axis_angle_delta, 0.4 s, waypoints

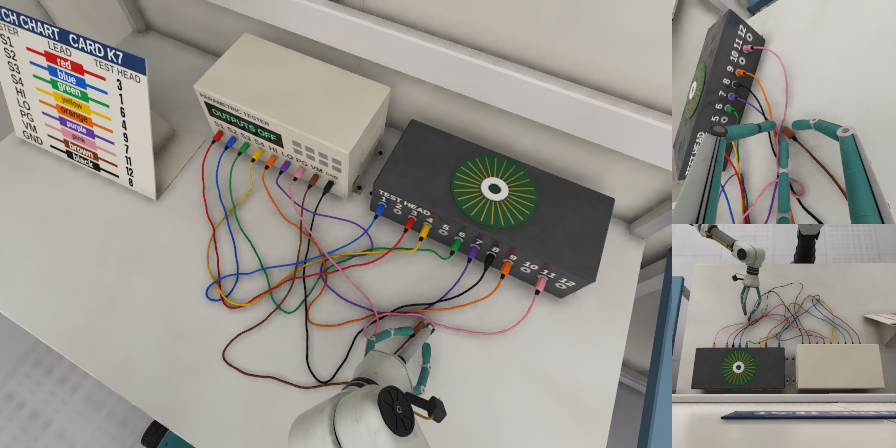R 561 -360 46, 69 -23 -68, -65 21 -73, 29, tips 0 -20 199, 18 10 199, -19 11 199. Base. Camera 386 -288 724, 40 21 -89, 47 -88 0

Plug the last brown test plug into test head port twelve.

position: 1.4 0.6 -3.0; rotation: 0.00 0.05 1.00 2.9; gripper: 2.3; thumb: 0.0 0.4 -0.1; index: -0.3 -0.2 -0.1; middle: 0.4 -0.2 0.0
base: 0.0 0.0 0.0
